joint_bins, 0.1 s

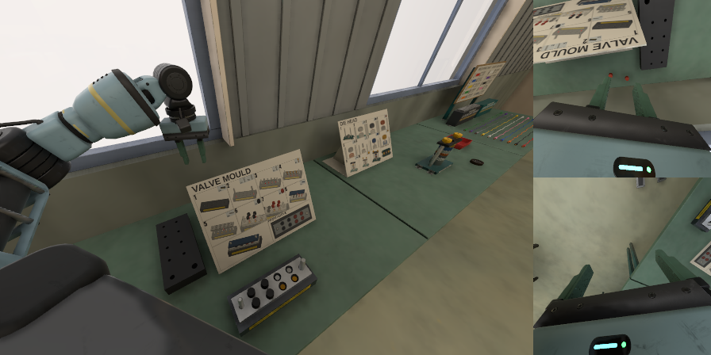R joints 140 75 -91 114 -67 115 -135, 344 -392 402, 0 0 -100, 0 100 0, 110. L joints 111 58 -77 89 93 -108 62, 494 389 313, -1 -1 -100, -50 87 0, 39. Torso joints 483. Base. Head 20 38. Camera 139 30 598, 74 27 -61, 34 -94 0

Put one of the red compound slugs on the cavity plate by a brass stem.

128 128 128 128 128 128 128 255 123 127 127 115 123 133 115 91 128 128 128 128 128 128
